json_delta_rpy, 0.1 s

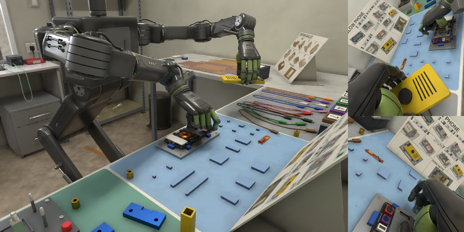R 503 -59 30, 20 -3 -98, 96 -18 20, 25, tips 14 20 105, 16 76 107, 6 43 74, -10 40 66, -21 39 60. L 522 231 146, -2 -2 -100, -53 85 0, 67, tips 15 -7 124, 20 -90 125, 4 -90 126, -13 -90 122, -27 -85 109. Base. Camera 784 -699 388, -48 78 -40, 85 52 1

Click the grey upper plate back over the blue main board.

{"right": {"position": {"x": 0.5, "y": 1.6, "z": 9.7}, "rotation": {"roll": 0.2, "pitch": 0.0, "yaw": 0.1}, "grip": 0.30, "thumb": {"thumb_x": 0.4, "thumb_y": -1.2, "thumb_z": 0.2}}, "left": {"grip": 0.54}}
